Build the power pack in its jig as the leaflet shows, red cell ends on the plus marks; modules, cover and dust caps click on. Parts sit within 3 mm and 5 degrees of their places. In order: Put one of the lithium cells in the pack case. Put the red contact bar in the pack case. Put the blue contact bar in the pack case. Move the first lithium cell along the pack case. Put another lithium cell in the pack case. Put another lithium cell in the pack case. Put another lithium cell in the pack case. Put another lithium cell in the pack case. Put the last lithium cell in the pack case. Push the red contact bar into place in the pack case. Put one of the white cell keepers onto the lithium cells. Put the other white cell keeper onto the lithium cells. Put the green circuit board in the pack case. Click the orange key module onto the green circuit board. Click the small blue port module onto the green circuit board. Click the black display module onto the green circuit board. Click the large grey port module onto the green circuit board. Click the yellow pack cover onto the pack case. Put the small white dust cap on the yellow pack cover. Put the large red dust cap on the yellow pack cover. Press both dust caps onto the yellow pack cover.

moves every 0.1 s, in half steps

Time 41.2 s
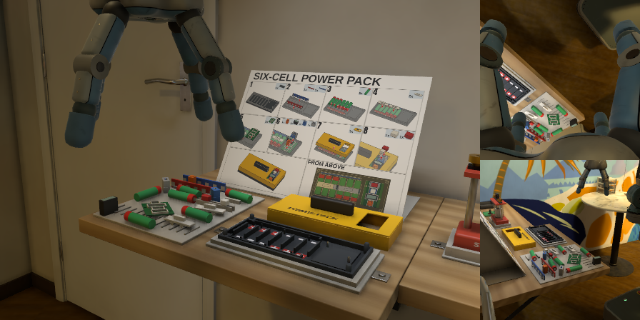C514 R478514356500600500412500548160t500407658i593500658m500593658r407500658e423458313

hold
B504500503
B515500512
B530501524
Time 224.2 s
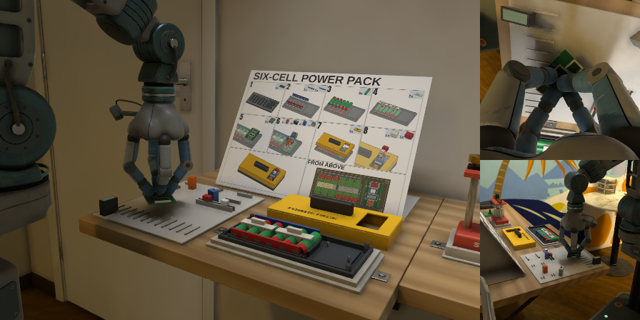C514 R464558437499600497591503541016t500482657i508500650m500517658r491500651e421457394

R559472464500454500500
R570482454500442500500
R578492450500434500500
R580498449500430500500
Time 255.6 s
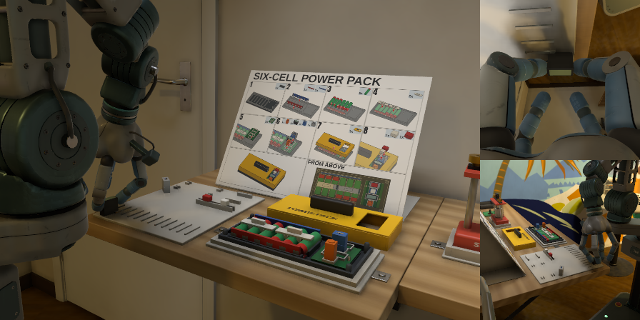C514 R436562436470593522406474481048t500466657i535500657m500533657r467500657e439457370

Rt500507497i490500496m500490496r511500496
Ri490500496
Rt500507498i489500497m500493498r508500498
Rr504500499
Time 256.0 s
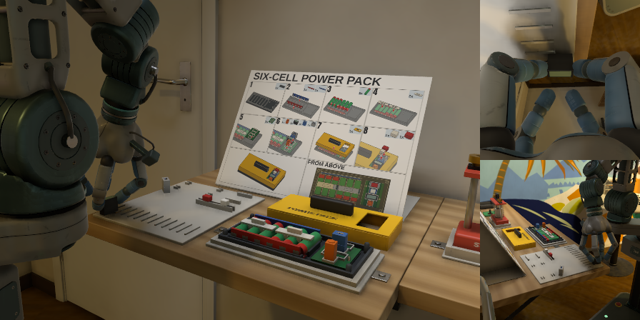C514 R436562436470593522406474481036t500468656i533500656m500523654r478500654e439457370

hold
hold
hold
R500496500
R500492500
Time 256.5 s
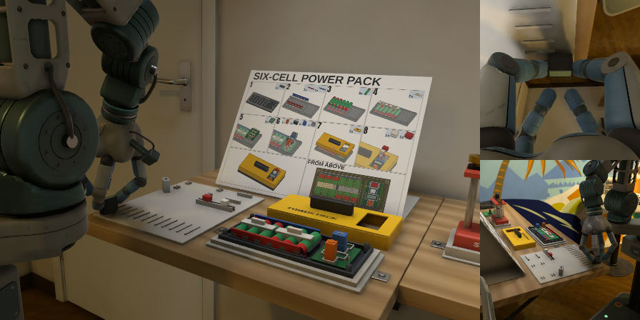C514 R436561436470593522406474481035t500468657i533500657m500522653r479500653e439457370

R500490500e507500492
R500490500e509500490
hold
hold
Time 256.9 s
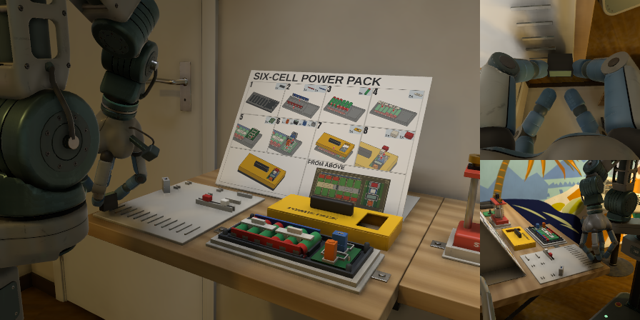C514 R436560436470593522405474481035t500468657i533500657m500522653r479500653e440456368

hold
hold
R502482499
R507464498500502500500e502500471
R519452491500508500500e508500459
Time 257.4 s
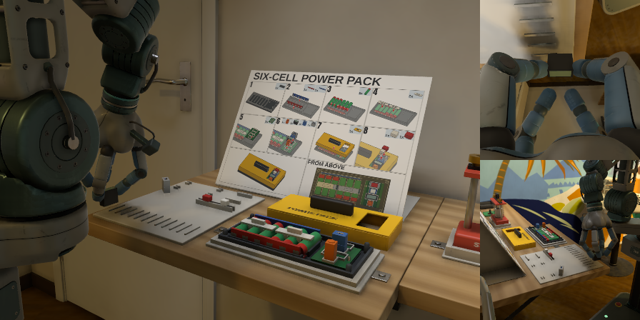C514 R436557436470593522405474481035t500468657i533500657m500522653r479500653e440456365

R534448483500516500500e503500455
R558456474500526500500e495500455
R579468466500534500500e494502458
R596484460499540502500
